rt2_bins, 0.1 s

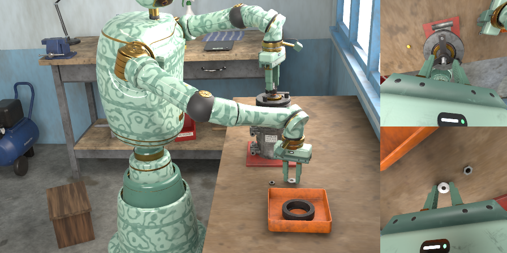R 602 -273 20, -1 1 -100, -98 17 1, 28. L 520 -81 274, 1 0 -100, -30 -95 0, 44. Base. Camera 680 -1615 797, -27 88 -40, 96 26 -7

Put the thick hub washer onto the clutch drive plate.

0 127 129 145 128 128 139 215 127 136 138 128 128 128 166 128 128 128
